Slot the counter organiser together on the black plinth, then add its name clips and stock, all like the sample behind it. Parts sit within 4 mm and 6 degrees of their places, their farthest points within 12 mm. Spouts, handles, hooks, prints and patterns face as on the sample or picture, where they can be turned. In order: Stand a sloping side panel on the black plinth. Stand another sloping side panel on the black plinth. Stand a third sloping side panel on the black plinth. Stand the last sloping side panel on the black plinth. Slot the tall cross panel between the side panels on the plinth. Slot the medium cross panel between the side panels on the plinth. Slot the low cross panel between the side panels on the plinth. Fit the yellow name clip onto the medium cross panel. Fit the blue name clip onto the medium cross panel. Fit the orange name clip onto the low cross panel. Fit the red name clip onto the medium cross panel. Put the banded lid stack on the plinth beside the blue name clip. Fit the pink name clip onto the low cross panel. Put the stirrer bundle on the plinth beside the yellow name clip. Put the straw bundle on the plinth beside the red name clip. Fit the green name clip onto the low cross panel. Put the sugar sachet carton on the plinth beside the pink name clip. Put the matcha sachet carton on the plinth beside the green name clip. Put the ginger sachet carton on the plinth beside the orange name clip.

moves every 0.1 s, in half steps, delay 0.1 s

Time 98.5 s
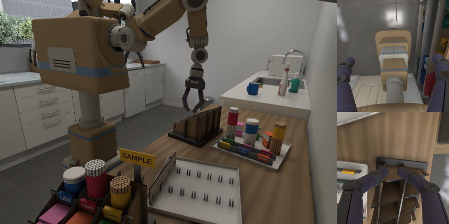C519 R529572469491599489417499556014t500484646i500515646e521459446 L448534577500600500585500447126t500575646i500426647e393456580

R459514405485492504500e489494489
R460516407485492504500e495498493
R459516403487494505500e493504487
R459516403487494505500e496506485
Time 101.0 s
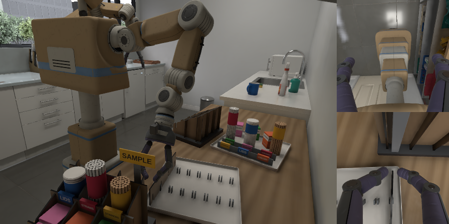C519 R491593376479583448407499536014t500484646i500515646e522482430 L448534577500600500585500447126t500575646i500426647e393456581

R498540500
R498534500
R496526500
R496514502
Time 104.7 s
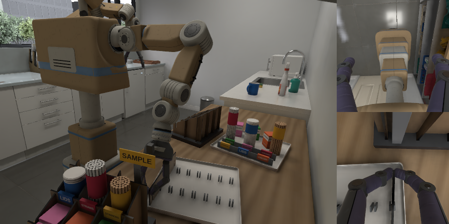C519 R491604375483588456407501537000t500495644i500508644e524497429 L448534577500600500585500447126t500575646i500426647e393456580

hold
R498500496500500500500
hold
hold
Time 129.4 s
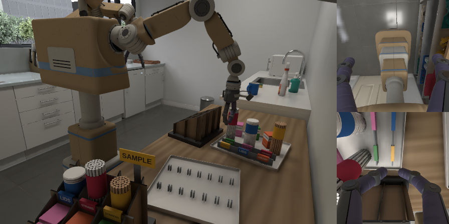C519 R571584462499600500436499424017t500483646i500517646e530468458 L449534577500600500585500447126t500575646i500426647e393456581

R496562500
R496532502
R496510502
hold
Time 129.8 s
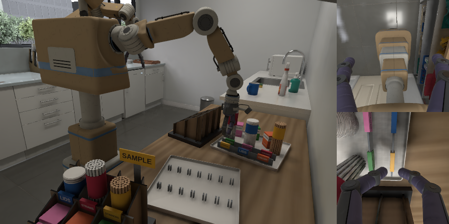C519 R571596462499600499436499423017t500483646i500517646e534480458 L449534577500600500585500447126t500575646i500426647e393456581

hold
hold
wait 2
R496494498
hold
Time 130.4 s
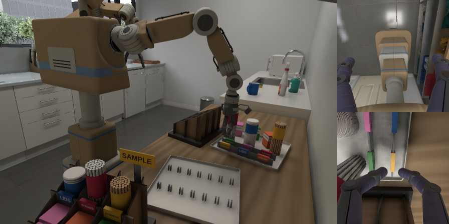C519 R571596462500600499436499423017t500483646i500517646e534480458 L449534577500600500585500447126t500575646i500426647e393456581

hold
R496514500
R494534501
R494540499
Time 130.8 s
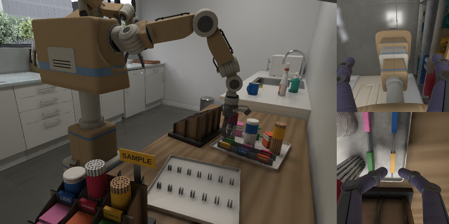C519 R571599462499600499436499423017t500483646i500517646e534481458 L448534577500600500585500447126t500575646i500426647e393456581

R496538500
R498532500
R496524500
R496510500
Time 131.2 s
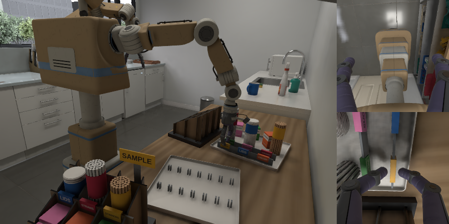C519 R571607462499600499436499423017t500483646i500517646e536489459 L449534577500600500585500447126t500575646i500426647e393456581

hold
R496496500
Rt500504500i500495500
hold
Rt500504500
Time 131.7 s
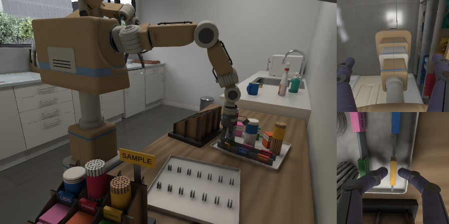C519 R571609462500600499436499423014t500485646i500515647e536491459 L449534577500600500585500447126t500575646i500426647e393456581

Rt500504500i500495500
Rt500504500i500495500
Rt500502500i500499500
Rt500507496i500488494
Rt500516492i500476487
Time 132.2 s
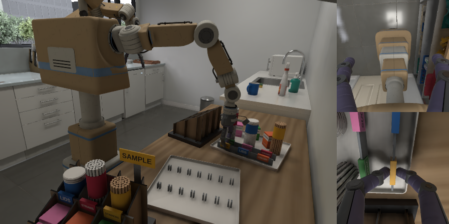C519 R570609462500600499436499423007t500488646i500512647e536491459 L449534577500600500585500447126t500575646i500426647e393456581

R496494498t500522487i500467479
R496484500t500521489i500469481
R496472500t500521489i500469481
R496464500
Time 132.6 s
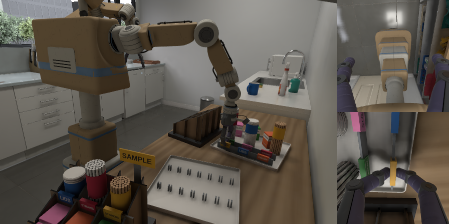C519 R570607462500600500436499423003t500490645i500510646e536490459 L449534577500600500585500447126t500575646i500426647e393456581

R496464500
R496476498
R496490498
hold
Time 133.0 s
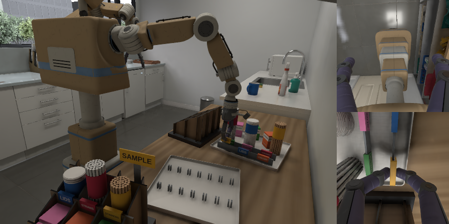C519 R570602462500600500436499423003t500490645i500510646e535485458 L448534577500600500585500447126t500575646i500426647e393456581

hold
R494474503500504500500
R487452509500510500500
R474432517500526500500
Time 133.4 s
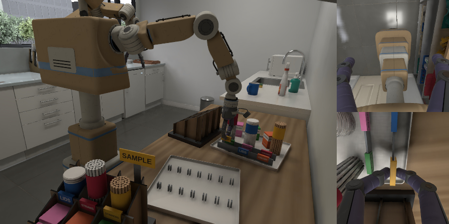C519 R570599463500600500434499425003t500490645i500510646e535483458 L449534577500600500585500447126t500575646i500426647e393456581

R461420526500540500500
R456416529500548500500e470426497
R454418531500550500500
R454420533500550502500
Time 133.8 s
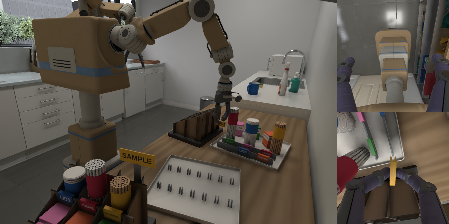C519 R562582468501600500415500448003t500490645i500510646e529468456 L448534577500600500585500447126t500575646i500426647e393456581

R454422533502552502500
R454442531502550502500
R454460531500550504500
R456478533500552504500
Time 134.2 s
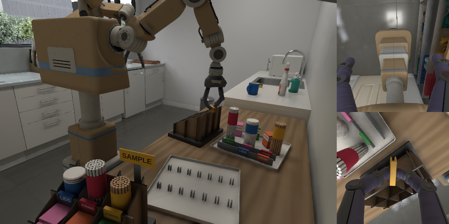C519 R553568476500600501401500484003t500490645i500510646e521456453 L448534577500600500585500447126t500575646i500426647e393456580

R456492533500550502500
R454500533502550502500e503502506
R454508533502552502500
R454516533500552502500
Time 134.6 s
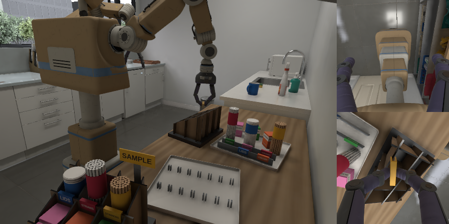C519 R543567483499600501403499523003t500490645i500510646e520454453 L449534577500600500585500447126t500575646i500426647e393456580

R454524533500550502500
R461532528500544502500
R465538524502538502500
R476540515502526500500
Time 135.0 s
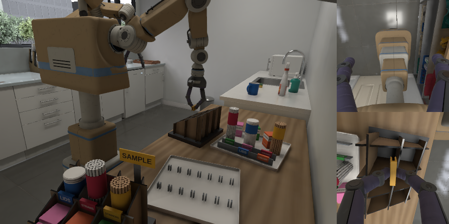C519 R535574490498600501417498555003t500490645i500510646e524458456 L449534577500600500585500447126t500575646i500426647e393456580

R487538507500514500500
R494520501
R496504500
hold
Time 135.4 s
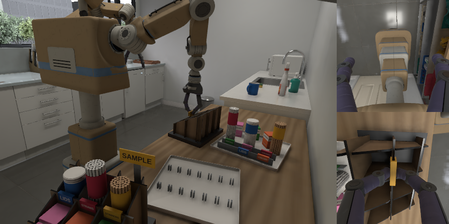C519 R533581492498600501423498563003t500490645i500510646e528465459 L449534577500600500585500447126t500575646i500426647e393456580

hold
R496506498
R496514500502500500500
R498516500
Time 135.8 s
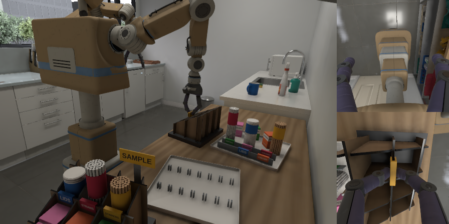C519 R532582492498600502422497563003t500490645i500510646e529466459 L448534577500600500585500447126t500575646i500426647e393456580

R498512500
R496512500
R496516500
R498520498
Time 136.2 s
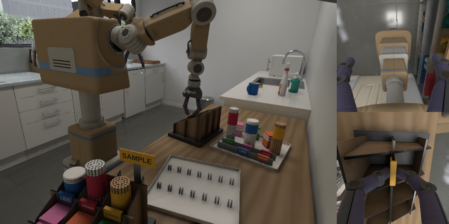C519 R532586492498600502422497563003t500490645i500510646e530469459 L449534577500600500585500447126t500575646i500426647e393456580

R498522498
R496522500
R496520500
R498520498
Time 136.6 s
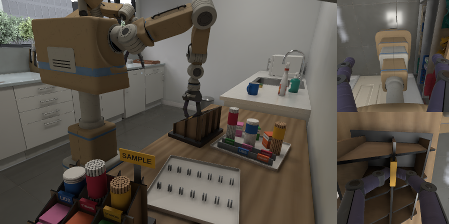C519 R532590492498600502422497563003t500490644i500510645e532473460 L448534577500600500585500447126t500575646i500426647e393456580

R498516498500500500500
R498506498e501502508
R498498498e499494506
R496498498
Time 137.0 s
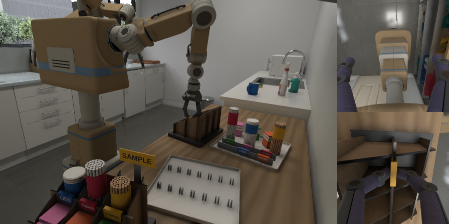C519 R533590492498600502422497563003t500491644i500510645e532473461 L448534577500600500585500447126t500575646i500426647e394456580

R496498498
hold
hold
Rt500516492i500475487
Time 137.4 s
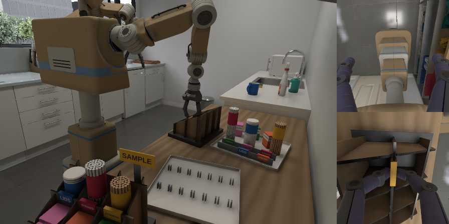C519 R533589492498600502422497563003t500490644i500510645e532472461 L449534577500600500585500447126t500575646i500426647e393456580

Rt500505498i500491497
R496498500t500499500i500501500
Rt500497500i500503500
Rt500497500i500503500
hold
Ri500502500
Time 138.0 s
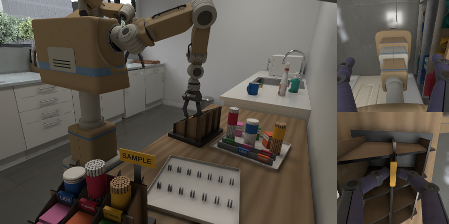C519 R533590492498600502422497563010t500487645i500513645e532472461 L449534577500600500585500447126t500575646i500426647e393456580

Rt500498500i500502500
Rt500497501i500503501
Rt500497501
Ri500502501
Rt500498500
R498494500t500499500i500501500
R498480500
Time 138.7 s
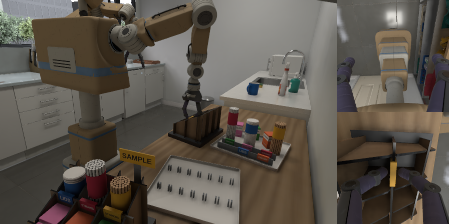C519 R533590492498600502422497563017t500483646i500516646e532472461 L449534577500600500585500447126t500575646i500426647e393456581

R496462498
R496442500
R496426500
R496418498
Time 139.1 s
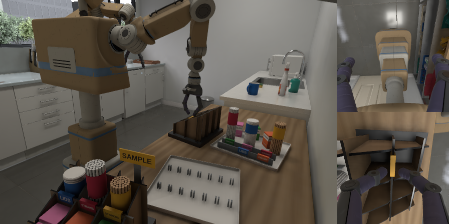C519 R533580492498600502422497563018t500482646i500517646e529466458 L449534577500600500585500447126t500575646i500426647e393456581

R498420498e459444487
R498436500e466456494
R496456500e478472497
R498478498
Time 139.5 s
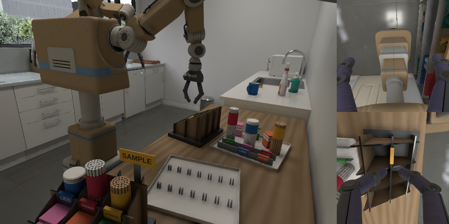C519 R532565492498600503422497563018t500482646i500517646e520454455 L448534577500600500585500447126t500575646i500426647e393456580

R498492498
hold
hold
R496498500
B506495500
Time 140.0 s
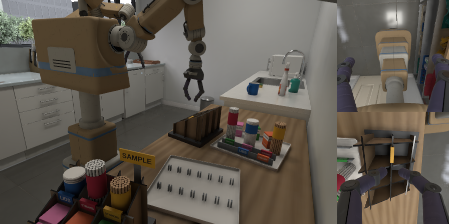C519 R533564492498600502422497563018t500482646i500517646e519452454 L449534577500600500585500447126t500575646i500426647e393456580

B516486500
B525479500
B531474499
B531474499
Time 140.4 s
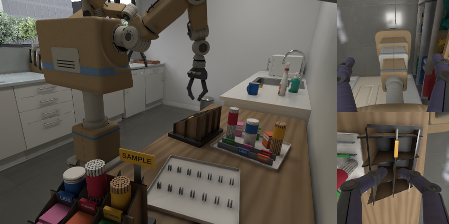C519 R540563494498600502422497563018t500482646i500517646e527453457 L455534579500600500585500447126t500575646i500426647e402456583

B527478500
B517486500
B507494500
hold
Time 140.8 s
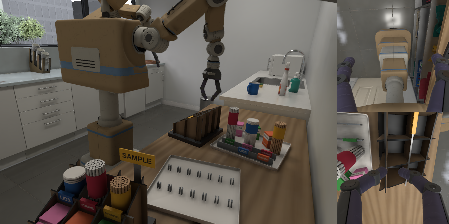C519 R555565499498600502423497563018t500482646i500517646e540452461 L472534585499600500585501447126t500575646i500426647e415456588

hold
hold
hold
hold
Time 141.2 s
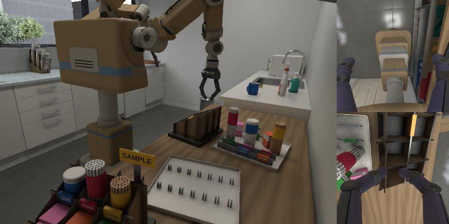C519 R554564499498600502422497563018t500482646i500517646e541452461 L470534584500600500585500447126t500575646i500426647e415456588

hold
hold
R494498499e506510497 L494500499
R498508500e515540476 L496510500e505512495
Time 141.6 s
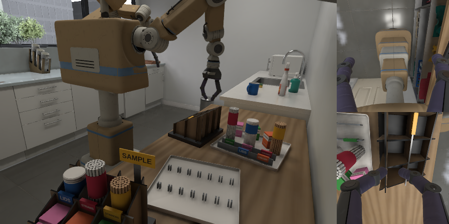C519 R554564499498600502422497563018t500482646i500517646e541452461 L471534584500600500585500447126t500575646i500426647e415456588

R500522500e523572460 L498522498e505524495
R498528498e521582462 L498526498e505530495
R496520500e517572472 L496520500e502524496
Re514550482 Le502510496
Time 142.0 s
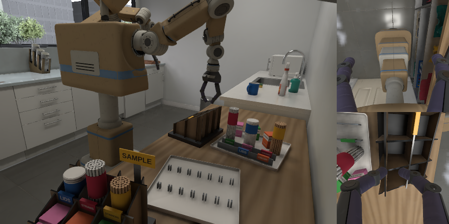C519 R555569499498600503422497563018t500482646i500517646e544465454 L471538584500600500585500447126t500575646i500426647e416460587

hold
hold
hold
hold
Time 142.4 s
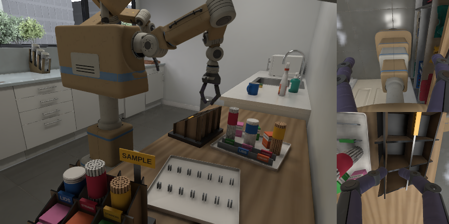C519 R554570499498600502422497563018t500482646i500517646e546471451 L471540584500600500585500447126t500575646i500426647e415461587

R508490481500486500500
R521480462500468498500
R533474441500450498500
R541474426500436498500
